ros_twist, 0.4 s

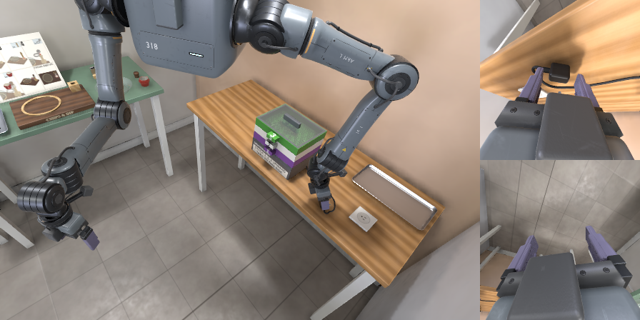R 516 -147 160, 0 0 -100, 0 -100 0, 94. L 40 570 40, -12 36 -92, -95 -31 0, 62. Base. Camera 718 346 876, -67 -14 -73, -28 96 7

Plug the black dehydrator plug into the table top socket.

right_twist: {linear: {x: 0.000, y: 0.000, z: 0.000}, angular: {x: 0.00, y: 0.00, z: 0.00}}
right_gripper: {position: 0.094}
left_twist: {linear: {x: 0.004, y: -0.005, z: -0.008}, angular: {x: 0.63, y: 0.20, z: 0.00}}
left_gripper: {position: 0.062}
cmd_vel: {linear: {x: 0.000, y: 0.000}, angular: {z: 0.000}}
